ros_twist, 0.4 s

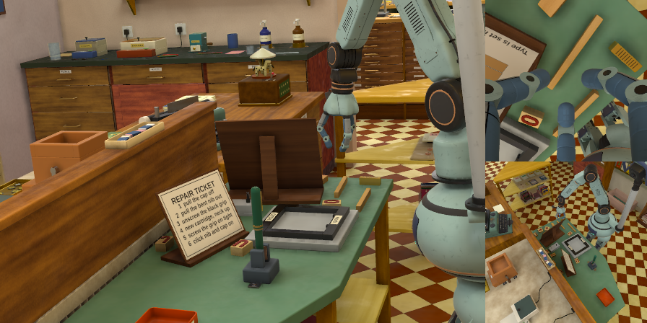R 330 -267 133, 11 -2 -99, -99 -11 -10, 36, tips 0 -26 146, 22 13 147, -22 13 147. Base. Camera -141 1678 650, 35 -90 -26, -94 -34 -8

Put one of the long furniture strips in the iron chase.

twist: {linear: {x: -0.005, y: -0.004, z: -0.176}, angular: {x: 0.07, y: 0.23, z: -0.12}}
gripper: {position: 0.036}
thumb: {thumb_x: 0.000, thumb_y: 0.000, thumb_z: 0.000}
index: {index_x: 0.000, index_y: 0.000, index_z: 0.000}
middle: {middle_x: 0.000, middle_y: 0.000, middle_z: 0.000}
cmd_vel: {linear: {x: 0.000, y: 0.000}, angular: {z: 0.000}}
